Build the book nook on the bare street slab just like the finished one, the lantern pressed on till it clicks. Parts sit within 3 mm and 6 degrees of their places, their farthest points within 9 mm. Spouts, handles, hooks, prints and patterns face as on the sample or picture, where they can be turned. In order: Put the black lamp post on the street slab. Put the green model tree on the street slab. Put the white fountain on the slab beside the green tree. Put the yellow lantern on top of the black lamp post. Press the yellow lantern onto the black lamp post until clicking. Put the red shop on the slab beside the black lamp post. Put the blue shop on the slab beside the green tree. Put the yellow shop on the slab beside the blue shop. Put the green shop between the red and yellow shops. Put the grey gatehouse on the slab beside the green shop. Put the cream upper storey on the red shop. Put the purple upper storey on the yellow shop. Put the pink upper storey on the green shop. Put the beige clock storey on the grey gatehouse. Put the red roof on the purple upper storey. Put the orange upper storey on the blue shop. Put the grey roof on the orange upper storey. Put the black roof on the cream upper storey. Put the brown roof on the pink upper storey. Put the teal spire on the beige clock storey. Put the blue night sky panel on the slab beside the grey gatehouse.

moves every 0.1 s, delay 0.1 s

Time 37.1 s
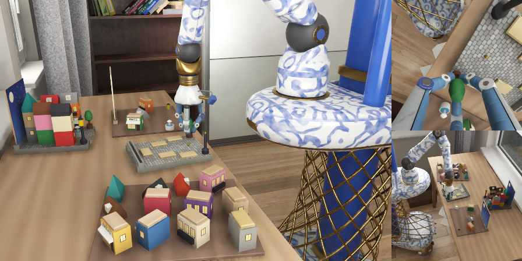C521 R495596508499600501407500464008t500487647i509508647m489506647e517464471

Rt500488497i509505499m492506499
Rt500484500i506509499m492506499
Rt500485502i509509500m490507500
Rt500492503i511507501m489506501
Rt500498502i509504501m492504501
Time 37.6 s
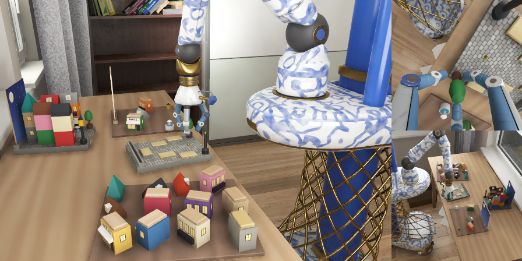C521 R495597507500600501407500464035t500470645i519513645m480512645e517464471

Rm496502501
hold
hold
hold
R500496500
R500490500
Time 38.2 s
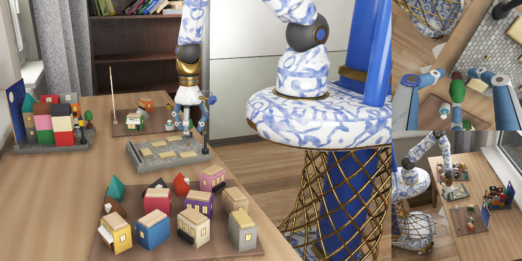C521 R495597507500600501407500464048t500468647i528517646m472516647e517464471

R500478500e515489491
R499468501e522484489
R497469504500499499500e519486493
R493475510500498499500e511491499
R486487520500496500500e496501506
